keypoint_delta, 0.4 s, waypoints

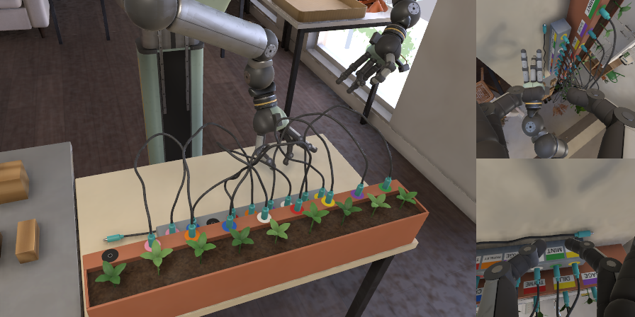R 150 641 760, 29 85 -44, 90 -10 42, 22, tips 0 -21 145, 23 100 132, 0 19 146, -23 98 134. L 371 468 888, -47 59 -66, 32 -58 -75, 24, tips 0 22 129, 23 -102 129, 0 -20 130, -23 -102 129. Base. Camera 711, 4 64 77, 100 -7 0

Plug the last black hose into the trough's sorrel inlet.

R490498528495500498503500502t500500500i500504497m500500500r500503497 L500500500501497497498503504t500500500i500500500m500500500r500500500 B500500500
